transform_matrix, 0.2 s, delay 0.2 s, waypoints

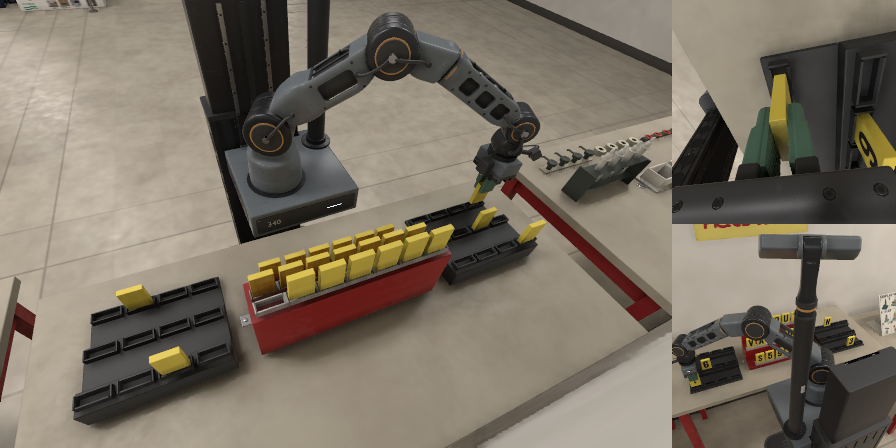R 326 493 90, 0 0 -100, 100 -3 0, 11. Base. Camera 730 -173 658, -57 32 -76, 42 91 6
matrix: 0.034 0.999 0.003 0.326 0.999 -0.034 0.005 0.493 0.005 0.003 -1.000 0.090; gripper: 0.011
base: 0.000 0.000 0.000

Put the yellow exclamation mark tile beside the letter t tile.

matrix: 0.034 0.999 -0.001 0.337 0.999 -0.034 -0.011 0.446 -0.011 -0.001 -1.000 0.149; gripper: 0.000
